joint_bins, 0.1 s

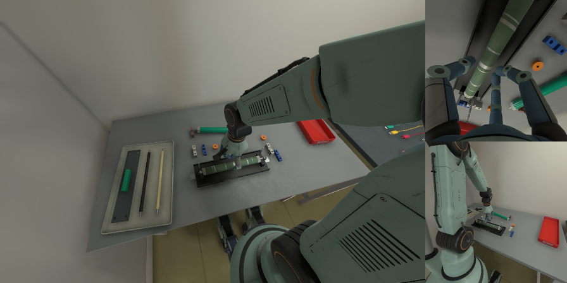R joints -9 -3 133 -3 39 12, 298 52 68, 0 0 -100, 100 -1 0, 27, tips 0 -49 147, 7 4 146, -7 4 146. Torso joints 153. Base. Head -14 56. Camera 51 193 591, 54 -14 -83, -24 -97 0

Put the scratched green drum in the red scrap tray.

128 132 130 128 123 128 45 128 128 128 128 128 128 128 128 128 128 128 128 128 128 128
